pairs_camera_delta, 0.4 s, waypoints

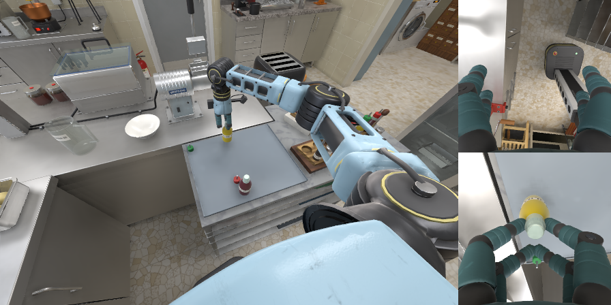R -25 -114 693, 0 61 79, 18 78 -60, 17, tips 19 -16 130, 19 17 131, -19 5 126, -19 -6 126. L -463 149 206, 0 61 79, 87 -39 30, 112, tips 19 66 131, 19 -66 131, -19 -66 131, -19 66 131. Base. Head -30 52. Camera 612, 0 -61 -79

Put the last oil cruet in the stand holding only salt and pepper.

R: position x=+170 y=+13 z=-25 rotation rx=-0.4 ry=+0.1 rz=-0.1 grip=-14 thumb thumb_x=+0 thumb_y=+20 thumb_z=-9 index index_x=+0 index_y=-31 index_z=-16 middle middle_x=+0 middle_y=-16 middle_z=-9 ring ring_x=+0 ring_y=+16 ring_z=-9 | L: position x=+2 y=-1 z=-1 rotation rx=+0.0 ry=-0.1 rz=+0.1 | base forward=+0 left=+0 turn_left=+0.0 | head pan=+0.1 tilt=+0.0
